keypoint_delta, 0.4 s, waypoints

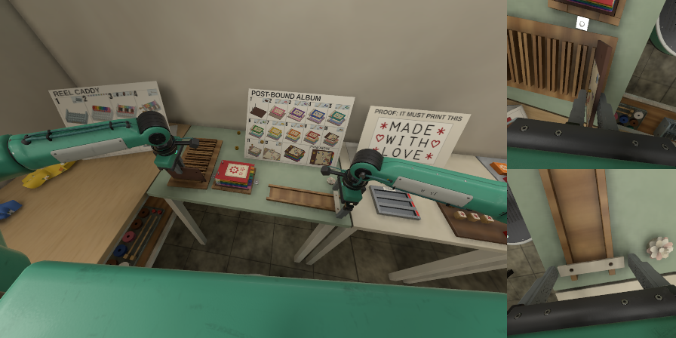R 318 569 315, 0 100 0, 19 0 98, 110. L -276 487 408, -4 99 16, -11 15 -98, 17. Camera 1391, 0 77 64, 100 0 0

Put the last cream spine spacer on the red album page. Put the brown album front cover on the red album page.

R499500499503500516497500484 L500499500502497517499502483
